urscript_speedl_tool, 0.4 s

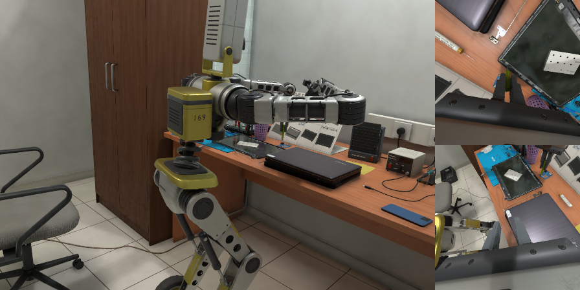R 324 322 1482, -35 71 61, 87 0 49, 30. L 360 458 1839, -2 100 2, -93 -3 37, 10. Base. Camera 1320, 1 29 96, 100 -4 0

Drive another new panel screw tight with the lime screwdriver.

speedl(in_tool([0.000, 0.000, 0.000, 0.00, 0.00, 0.00]), a=5) # right
rq_move(186) # right
speedl(in_tool([0.001, 0.001, -0.001, 0.01, 0.01, -2.24]), a=5) # left
rq_move(255) # left
set_base([0.000, 0.000, 0.000])
